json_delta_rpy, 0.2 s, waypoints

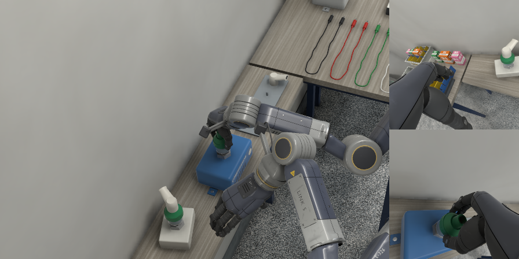R 629 -36 133, 0 1 -100, 75 -67 -1, 42, tips 15 20 124, 24 77 126, 6 76 125, -9 41 57, -21 41 51. L 481 271 275, 7 -4 -100, -77 -63 -3, 96, tips 15 12 123, 21 -106 124, 4 -106 125, -13 -107 122, -28 -104 102. Base. Camera 185 1020 1497, 29 -59 -75, -94 -33 -11

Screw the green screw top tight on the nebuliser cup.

{"right": {"position": {"x": 0.2, "y": 0.0, "z": 0.9}, "rotation": {"roll": -0.4, "pitch": 0.1, "yaw": -8.8}, "grip": 0.28, "thumb": {"thumb_x": 1.8, "thumb_y": 14.5, "thumb_z": -2.9}, "index": {"index_x": -1.1, "index_y": -9.5, "index_z": -1.7}, "middle": {"middle_x": 0.0, "middle_y": -7.8, "middle_z": -2.1}, "ring": {"ring_x": -0.5, "ring_y": 0.6, "ring_z": -0.5}, "little": {"little_x": 0.3, "little_y": 0.1, "little_z": -0.3}}, "left": {"position": {"x": 0.2, "y": 0.0, "z": 0.0}, "rotation": {"roll": 0.0, "pitch": -0.1, "yaw": 0.0}}, "base": {"forward": -0.1, "left": 0.1, "turn_left": 0.0}}
